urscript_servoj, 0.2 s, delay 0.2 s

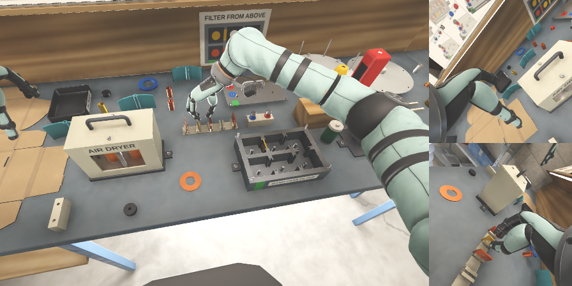R joints 72 41 -53 78 122 -82 -24, 547 -66 924, 0 1 -100, 0 100 1, 14, tips 13 26 105, 20 52 105, 5 53 105. L joints 65 84 -34 129 104 -101 91, 459 261 1076, 0 0 -100, -100 1 0, 81, tips 13 10 103, 18 -89 104, 3 -90 105. Torso joints 234. Base. Head -10 46. Camera 143 -13 1349, 58 -13 -81, -18 -98 3
servoj([1.2508, 0.7087, -0.9191, 1.3554, 2.1365, -1.4364, -0.4145]) # right
rq_move(211) # right
set_thumb([0.013, 0.026, 0.105]) # right
set_index([0.020, 0.052, 0.105]) # right
set_middle([0.005, 0.053, 0.105]) # right
servoj([1.1283, 1.4690, -0.5897, 2.2461, 1.8159, -1.7678, 1.5963]) # left
rq_move(0) # left
set_thumb([0.013, 0.010, 0.103]) # left
set_index([0.018, -0.089, 0.104]) # left
set_middle([0.003, -0.090, 0.105]) # left
set_torso([0.234])
set_base([0.000, 0.000, 0.0000])
set_head([-0.1829, 0.8009])

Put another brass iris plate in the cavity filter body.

servoj([1.2625, 0.6455, -0.9302, 1.2788, 2.1044, -1.4225, -0.4416]) # right
rq_move(210) # right
set_thumb([0.013, 0.025, 0.105]) # right
set_index([0.020, 0.053, 0.105]) # right
servoj([1.1270, 1.4700, -0.5884, 2.2465, 1.8162, -1.7658, 1.5953]) # left
set_base([0.000, 0.000, 0.0001])
